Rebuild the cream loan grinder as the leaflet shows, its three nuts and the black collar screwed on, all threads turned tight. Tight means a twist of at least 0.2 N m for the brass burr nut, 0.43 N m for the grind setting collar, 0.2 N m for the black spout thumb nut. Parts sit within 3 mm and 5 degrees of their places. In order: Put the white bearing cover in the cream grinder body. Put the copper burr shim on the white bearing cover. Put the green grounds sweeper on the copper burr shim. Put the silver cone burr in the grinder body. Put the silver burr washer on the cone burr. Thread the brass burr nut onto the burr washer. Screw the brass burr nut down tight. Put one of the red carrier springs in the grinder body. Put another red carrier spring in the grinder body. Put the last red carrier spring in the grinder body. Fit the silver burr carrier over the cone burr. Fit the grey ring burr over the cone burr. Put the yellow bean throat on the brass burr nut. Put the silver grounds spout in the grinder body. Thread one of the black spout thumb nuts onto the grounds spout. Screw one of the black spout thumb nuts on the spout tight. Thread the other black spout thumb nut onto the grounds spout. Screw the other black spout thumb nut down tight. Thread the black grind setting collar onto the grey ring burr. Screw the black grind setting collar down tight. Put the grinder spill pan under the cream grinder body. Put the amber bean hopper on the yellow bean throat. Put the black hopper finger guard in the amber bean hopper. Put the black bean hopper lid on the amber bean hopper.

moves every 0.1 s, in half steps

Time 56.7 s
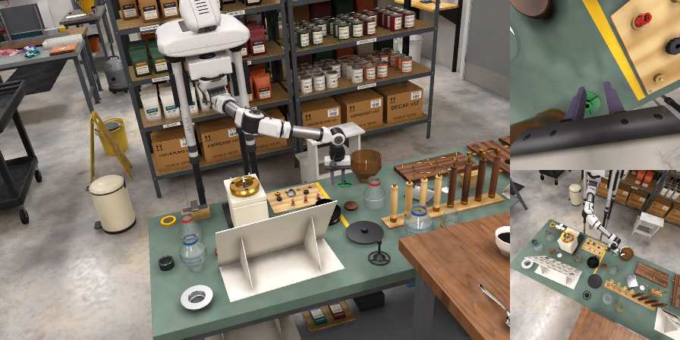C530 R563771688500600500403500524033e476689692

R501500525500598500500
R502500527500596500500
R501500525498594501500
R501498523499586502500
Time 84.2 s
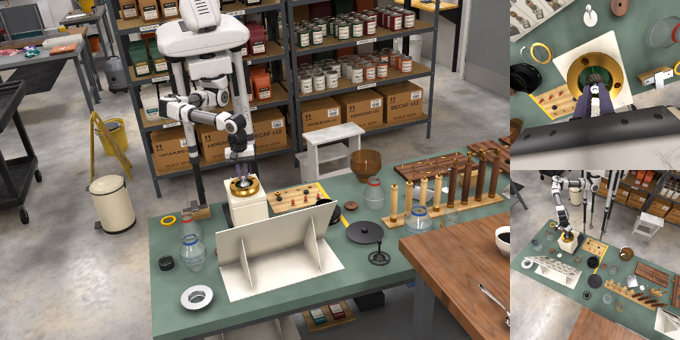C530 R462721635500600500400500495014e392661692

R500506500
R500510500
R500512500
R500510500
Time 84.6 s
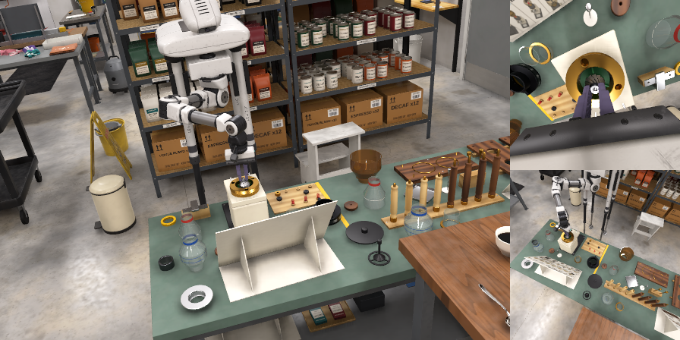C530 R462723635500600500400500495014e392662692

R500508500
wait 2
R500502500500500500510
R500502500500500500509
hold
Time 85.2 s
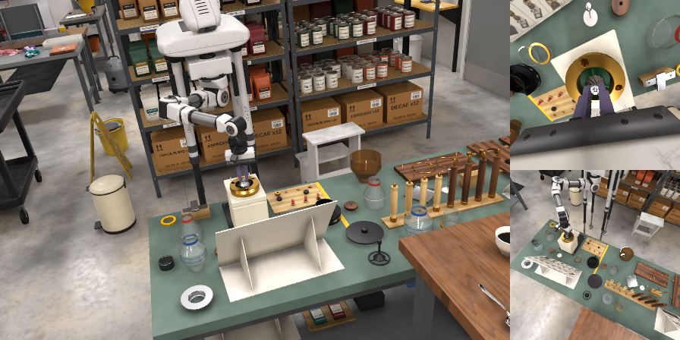C530 R463724635500600500400500496014e392663692

hold
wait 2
R500500500
R500488500
R500472500
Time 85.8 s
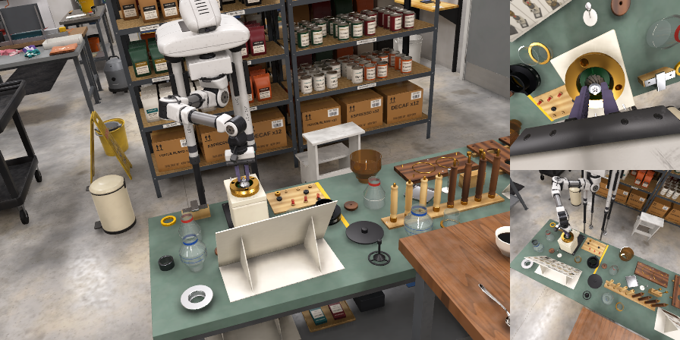C530 R462723635500600500400500495023e392662692

R503450503
R508440512500498500515
R520456530500496500500
R530484549500496500500
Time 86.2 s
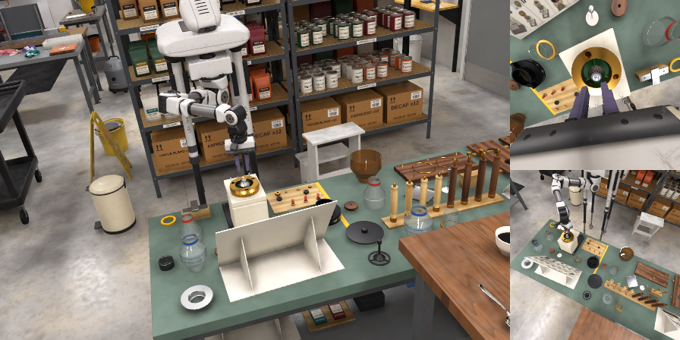C530 R464713638500600500400500494023e392657693

R541516567500494500500
R546538576500492500500
R549550579502492499500
R550554581502492499500
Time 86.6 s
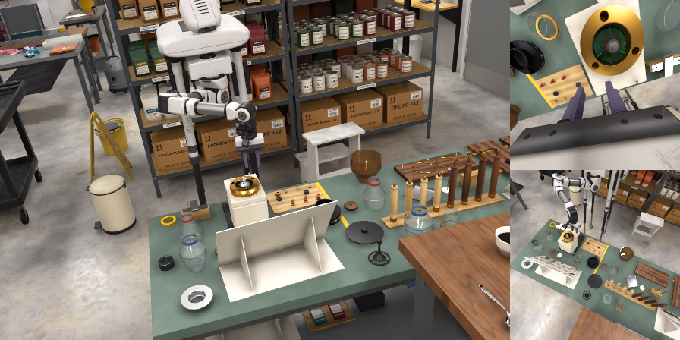C530 R474719653500600500401500489038e392658693

R549560577500492500500
R545564572500492500500
R541572567502494499500
R538578564502494499500
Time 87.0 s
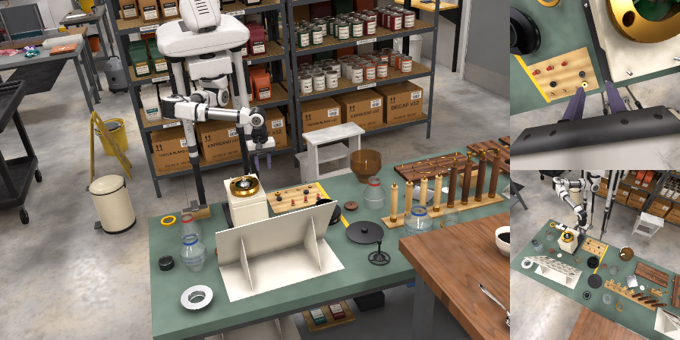C530 R483733668500600500401500484038e396663690

R535582560500494500500
R535584558500494500500
R533584553499494498500
R529584546
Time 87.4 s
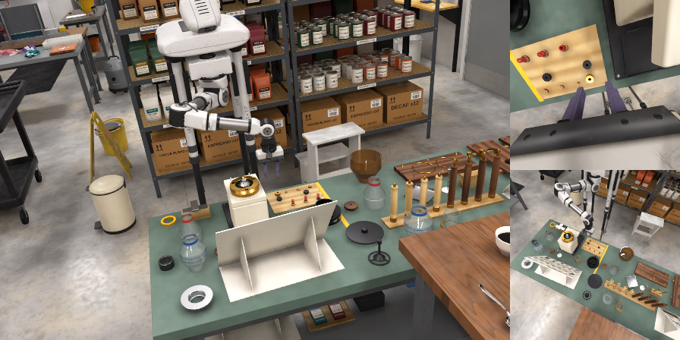C530 R491751680500600500402500480038e403671686

R521580533500498500500
R513570521500498500500
R505552509
R501534502
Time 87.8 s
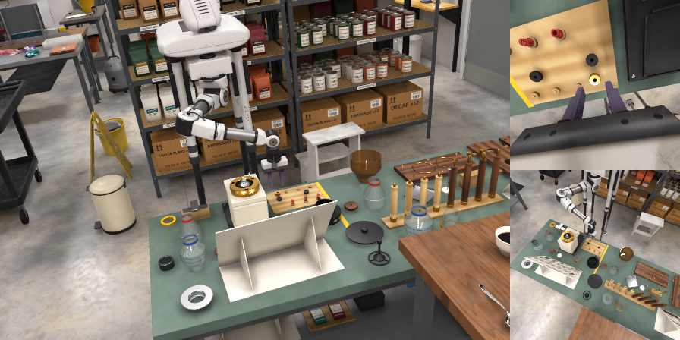C530 R494766685500600500402500478038e408679684

R500516500
hold
hold
hold
R500506500
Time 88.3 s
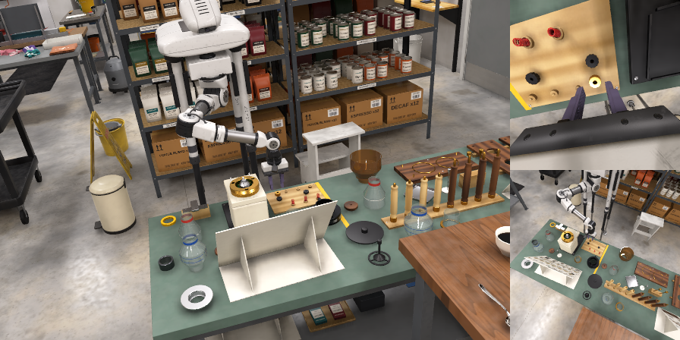C530 R494768685500600500402500478038e408680683

R500514500
R500524500
R499530498
R499530498
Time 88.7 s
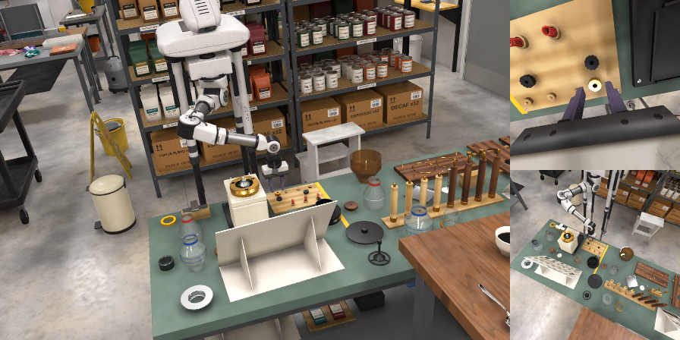C530 R494772685500600500402500478038e409682683

R500528500
R498522501
R500514500
hold
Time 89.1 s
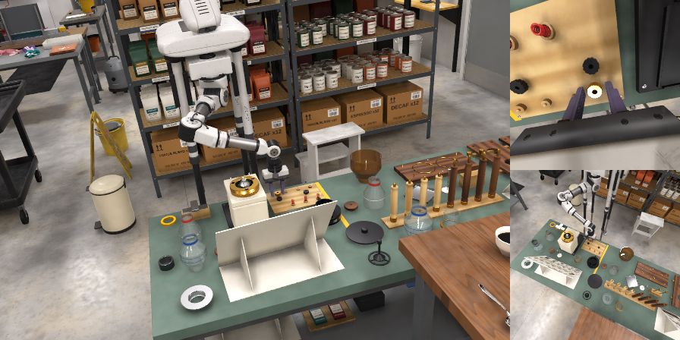C530 R494777685500600500402500478038e410685683

hold
R500500500500500500462
hold
hold
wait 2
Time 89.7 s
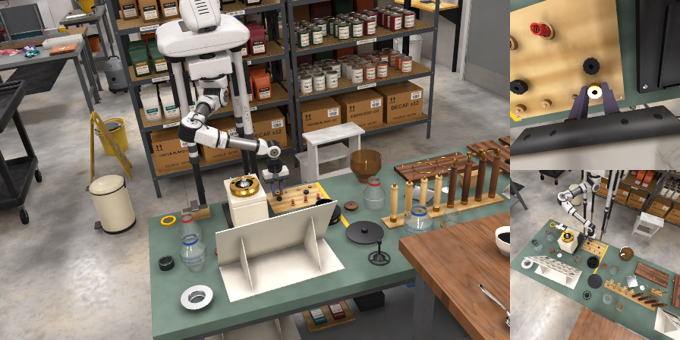C530 R494777685500600500402500478023e410685683

hold
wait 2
R500490500
R499476498
R496454493500498500500
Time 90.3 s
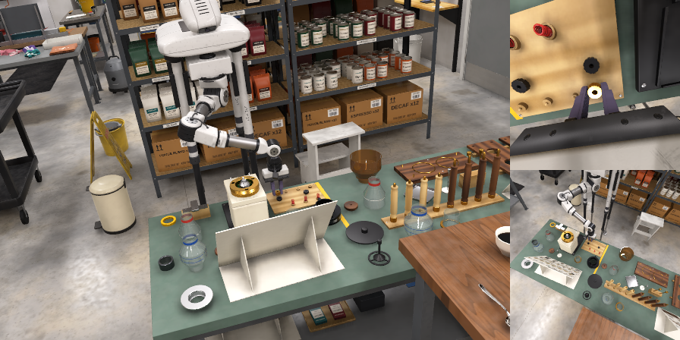C530 R494775685500600500402500478023e409684683

R491434486500496500500
R484420476500494500500
R479412465502490499500
R473408458502488499500
